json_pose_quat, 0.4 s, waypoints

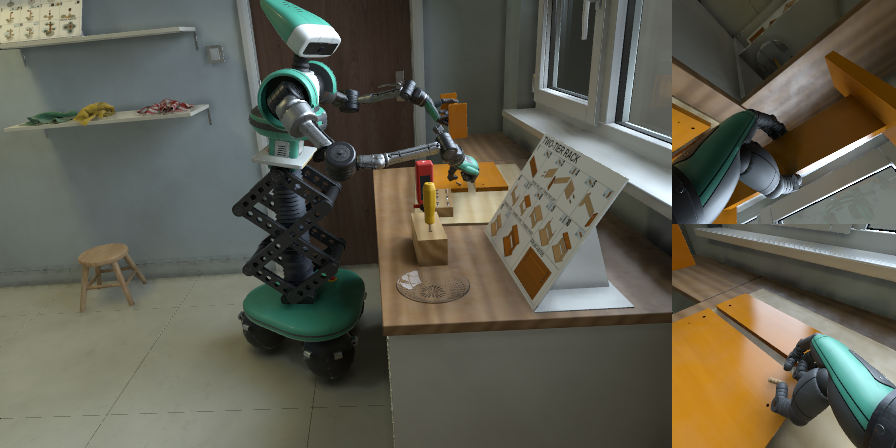R 619 -133 784, -21 50 -84, 92 39 0, 9, tips 17 30 106, 18 64 107, 7 43 75, -10 40 66, -21 39 60. L 635 338 944, 99 15 1, -1 -1 100, 54, tips 15 -12 124, 24 -81 126, 7 -81 125, -10 -43 56, -22 -42 51. Base. Camera 501 -1820 1291, -18 92 -36, 98 16 -9
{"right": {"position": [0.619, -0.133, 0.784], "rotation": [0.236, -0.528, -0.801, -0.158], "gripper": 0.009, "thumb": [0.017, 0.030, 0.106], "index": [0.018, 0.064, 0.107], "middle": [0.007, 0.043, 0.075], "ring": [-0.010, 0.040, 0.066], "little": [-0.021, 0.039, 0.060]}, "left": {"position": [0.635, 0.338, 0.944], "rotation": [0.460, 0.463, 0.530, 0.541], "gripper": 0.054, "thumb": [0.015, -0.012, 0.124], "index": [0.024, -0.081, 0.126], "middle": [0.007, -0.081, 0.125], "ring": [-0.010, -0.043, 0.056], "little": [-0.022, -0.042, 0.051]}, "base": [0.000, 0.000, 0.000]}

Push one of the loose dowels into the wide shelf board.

{"right": {"position": [0.619, -0.133, 0.782], "rotation": [0.235, -0.528, -0.801, -0.158], "thumb": [0.017, 0.029, 0.106], "ring": [-0.010, 0.040, 0.067]}, "left": {"position": [0.634, 0.337, 0.945], "gripper": 0.039, "thumb": [0.017, -0.041, 0.118], "index": [0.023, -0.063, 0.122], "middle": [0.006, -0.064, 0.121], "ring": [-0.011, -0.042, 0.056]}}
